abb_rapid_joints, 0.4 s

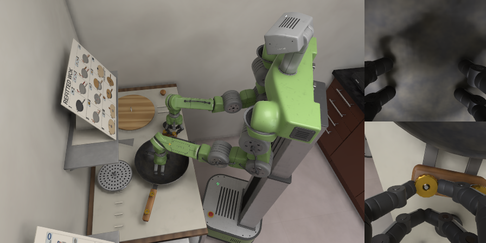R joints -20 -14 76 37 42 -123 44, 483 -52 99, 0 -1 -100, 95 31 0, 17, tips 18 -15 146, 18 18 146, -18 4 145, -18 -6 145. L joints -4 -19 82 21 31 -102 133, 490 166 30, 0 0 -100, 13 -99 0, 70, tips 18 43 147, 18 -43 147, -18 -43 147, -18 43 146. Torso joints 784. Base. Camera 200 825 1327, 16 -61 -78, -96 -29 2
T_ROB_R: MoveAbsJ [-20.1,-14.3,76.3,36.6,42.1,-122.7,44.2], vmax, fine, tool0;
T_ROB_R: g_MoveTo 16.9;
T_ROB_R: Set_thumb [18.0,-14.5,145.6];
T_ROB_R: Set_index [18.4,18.4,146.2];
T_ROB_R: Set_middle [-18.4,3.5,145.4];
T_ROB_R: Set_ring [-18.4,-5.9,145.0];
T_ROB_L: MoveAbsJ [-4.5,-19.2,82.1,21.5,31.3,-101.7,133.3], vmax, fine, tool0;
T_ROB_L: g_MoveTo 70.4;
T_ROB_L: Set_thumb [18.3,43.2,146.8];
T_ROB_L: Set_index [18.4,-43.2,146.7];
T_ROB_L: Set_middle [-18.4,-42.9,146.6];
T_ROB_L: Set_ring [-18.4,43.0,146.3];
Set_torso [783.9];
Set_base [0.0,0.0,0.0];

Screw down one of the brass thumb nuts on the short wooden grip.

T_ROB_R: MoveAbsJ [-20.0,-13.5,76.6,35.4,42.7,-122.7,46.9], vmax, fine, tool0;
T_ROB_R: g_MoveTo 2.2;
T_ROB_R: Set_thumb [18.2,9.8,132.8];
T_ROB_R: Set_index [18.4,-18.7,124.8];
T_ROB_R: Set_middle [-18.4,-29.3,121.4];
T_ROB_R: Set_ring [-18.4,27.1,123.0];
T_ROB_L: MoveAbsJ [-4.4,-19.2,80.5,21.6,30.5,-99.7,132.5], vmax, fine, tool0;
T_ROB_L: g_MoveTo 68.7;
T_ROB_L: Set_thumb [18.3,43.1,146.8];
T_ROB_L: Set_index [18.4,-41.4,147.5];
T_ROB_L: Set_middle [-18.4,-41.3,146.7];
T_ROB_L: Set_ring [-18.4,41.3,148.0];
Set_base [0.0,-0.1,0.0];
